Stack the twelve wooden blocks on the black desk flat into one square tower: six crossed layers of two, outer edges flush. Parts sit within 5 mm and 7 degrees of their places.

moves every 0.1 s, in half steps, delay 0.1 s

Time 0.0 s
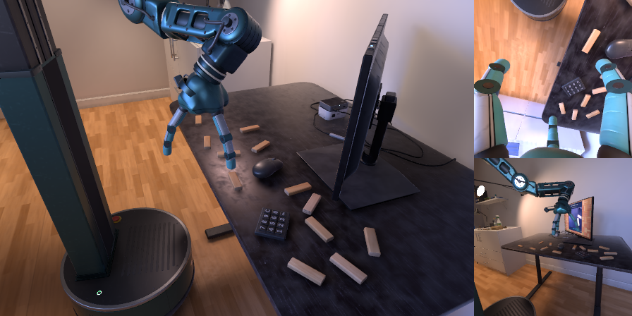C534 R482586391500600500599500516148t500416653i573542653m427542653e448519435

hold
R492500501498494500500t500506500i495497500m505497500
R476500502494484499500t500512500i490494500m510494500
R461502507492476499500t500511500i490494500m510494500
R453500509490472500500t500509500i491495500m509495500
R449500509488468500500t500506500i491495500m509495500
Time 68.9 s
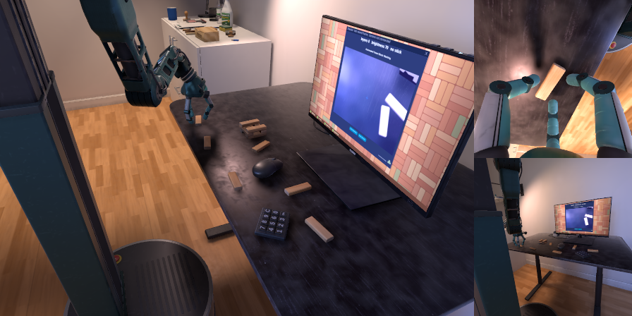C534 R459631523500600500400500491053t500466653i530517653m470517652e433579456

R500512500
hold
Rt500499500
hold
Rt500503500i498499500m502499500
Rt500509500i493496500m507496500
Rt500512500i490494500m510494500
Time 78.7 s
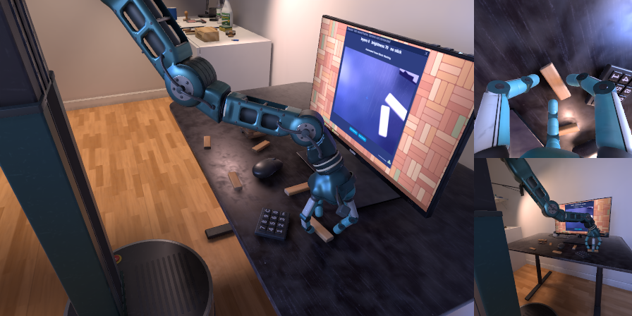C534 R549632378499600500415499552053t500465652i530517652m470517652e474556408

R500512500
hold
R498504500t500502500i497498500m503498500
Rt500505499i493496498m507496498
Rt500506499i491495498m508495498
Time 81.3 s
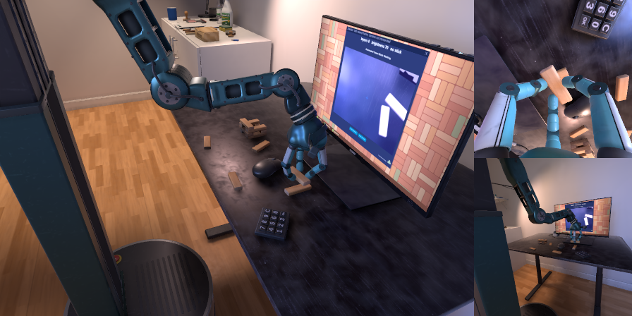C534 R541619416500600500416500554028t500480651i523513653m482510651e461564423

R477492608i490493495m503501499
R477494608502502502500i490493495m503502499
R477494608t501502499i490493495m503502499
R477492608500502502500i490493496m503502500
R475492608500502500500i490493496m503502500
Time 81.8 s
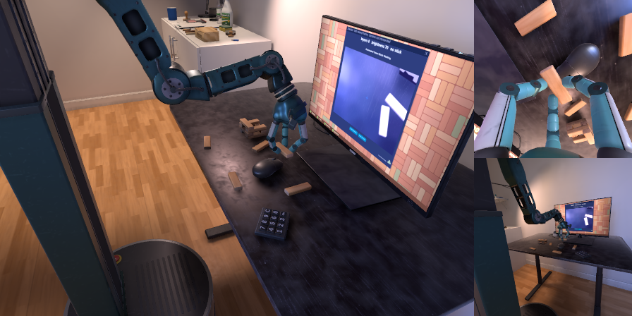C534 R535617445500600500417500555028t500480651i523513652m482510651e458565433

R477492608502502500500i490493496m503502500
R477492606i490492495m503502499
R477492608500502502500i490492495m503503499
R477492608i490492495m503503499
R477492608i490492496m503503500
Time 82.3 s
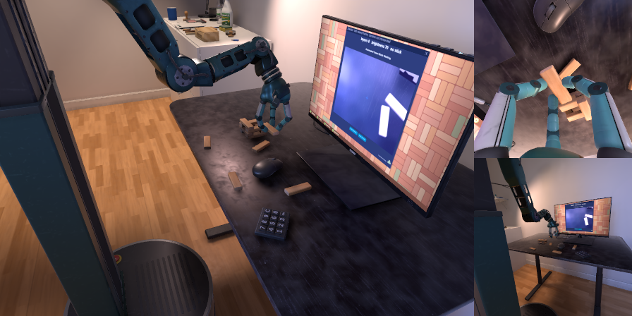C534 R528615475500600499418500557028t500480651i522513652m482510651e460562445

R477498606502502500500i490492496m503503500
R478502602i490492496m503503500
R481510581i490492495m504503499
R488518557i490492495m504503499
R494514528i490492495m504503499
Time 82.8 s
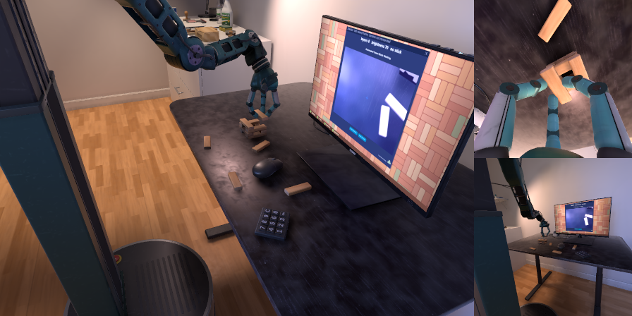C534 R522616501500600500418500558028t500480651i522513652m482510651e464553461

R499504510i490492496m503503500
R500500500i490492496m503503500
Ri490492496m503503500
R500502498500502500500i490492495m504503499
R500516500i490492495m504503499
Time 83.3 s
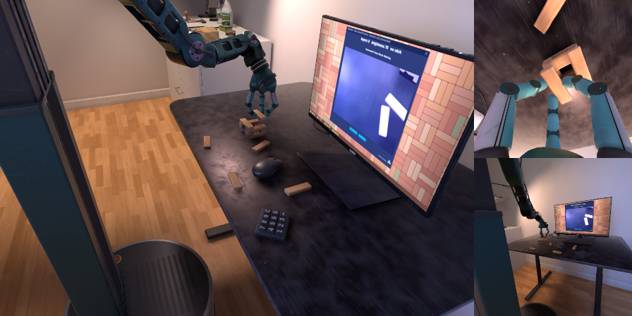C534 R522617503500600500419500558028t500480651i522513653m482510651e464551464

R500530500i490492495m504503499
R500530500i490492495m503503499
R502520500i490492496m503503500
R500510500i490492496m503503500
Ri490492496m503503500
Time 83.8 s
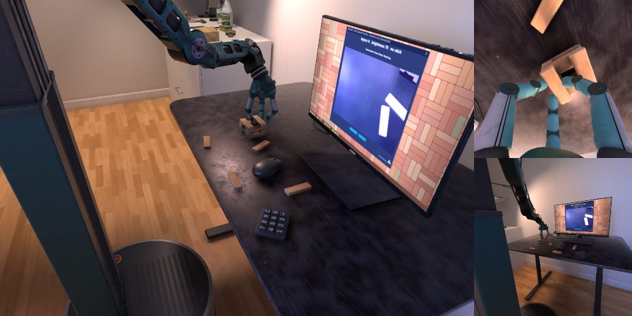C534 R522624503500600500419500559028t500480651i522513652m482510651e465550465

Ri490492495m504503499
Ri490492495m504503499
Rt500502500i492494497m503502500
Rt500501500i497498499m501501500
Rt500499500i501500500m499500500
Ri501501500m498501500
